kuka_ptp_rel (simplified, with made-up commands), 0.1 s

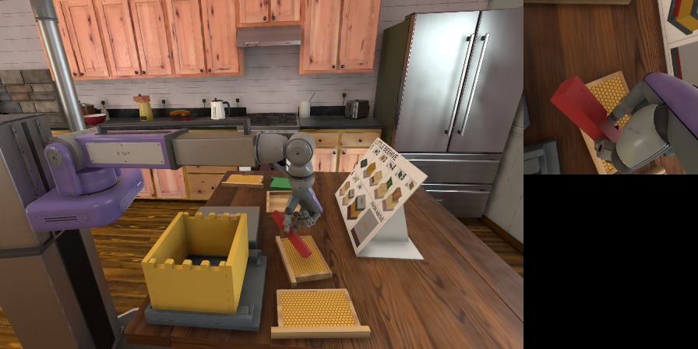R joints 22 93 206 3 -90 -55, 669 -252 89, -44 -31 -84, 71 45 -54, 1, tips 14 31 122, 16 62 122, 7 32 70, -8 29 64, -17 31 57. Torso joints 696. Base. Camera 540 -850 494, 8 93 -37, 99 -10 -3

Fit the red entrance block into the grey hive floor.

PTP_REL {A1 0.36, A2 -0.29, A3 3.9, A4 -2.50, A5 -1.80, A6 1.81}
GRIP(0.0)
